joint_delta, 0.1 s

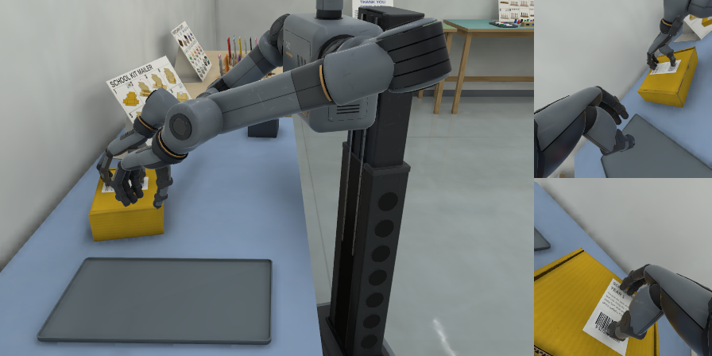R joints 37 33 -55 108 12 -82 69, 577 -41 943, 6 0 -100, 100 -2 6, 64, tips 17 7 123, 27 87 124, 6 88 125, -16 86 121. L joints 52 107 -66 133 88 -23 8, 510 272 1046, 11 -9 -99, -80 59 -14, 30, tips 17 -23 124, 26 -70 125, 6 -70 125, -15 -71 121. Torso joints 712. Base. Camera 467 1082 1470, -21 -87 -44, -97 24 0

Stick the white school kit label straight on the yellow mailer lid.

R496501494495492507503498t500501500i500500500m500498500r500500500 L501497500498501498499499t500500500i500500500m500500500r500500500 B500500500
